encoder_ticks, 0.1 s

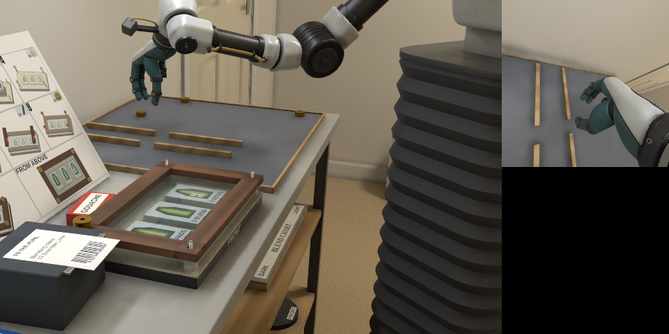R joints 31 24 72 -16 -94 72, 500 -516 98, -1 0 -100, 9 -100 0, 38, tips 15 20 124, 24 73 125, 7 74 125, -10 40 66, -21 39 60. Torso joints 389. Base. Camera 1058 696 434, -53 -77 -35, -83 56 3
2403,2316,2871,1871,976,2864,38,15,20,124,24,73,125,7,74,125,-10,40,66,-21,39,60,389,0,0,2048

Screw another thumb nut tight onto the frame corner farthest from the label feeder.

2348,2385,2924,1969,1036,2782,38,15,20,124,24,73,125,7,74,125,-10,40,66,-21,39,59,389,0,0,2048
